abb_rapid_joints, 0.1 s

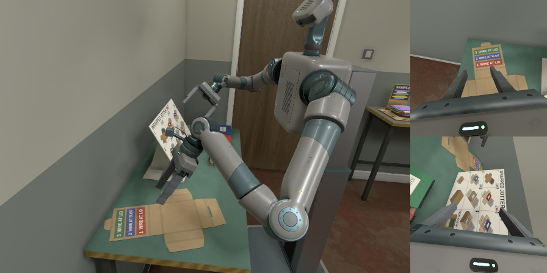R joints -5 68 -1 139 -109 44 125, 497 -262 234, 59 61 -52, 71 -10 69, 128. L joints 32 40 -26 124 -148 104 49, 616 323 154, 52 9 -85, 17 -98 0, 70. Torso joints 778. Base. Camera 540 1001 670, -8 -91 -42, -100 6 5
T_ROB_R: MoveAbsJ [-5.0,67.9,-1.0,138.7,-109.1,43.7,125.0], vmax, fine, tool0;
T_ROB_R: g_MoveTo 128.0;
T_ROB_L: MoveAbsJ [31.8,40.2,-26.5,124.1,-148.0,104.4,48.7], vmax, fine, tool0;
T_ROB_L: g_MoveTo 69.6;
Set_torso [777.7];
Set_base [0.0,0.0,0.0];

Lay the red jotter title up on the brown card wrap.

T_ROB_R: MoveAbsJ [-10.9,72.5,1.3,139.4,-106.1,49.0,131.1], vmax, fine, tool0;
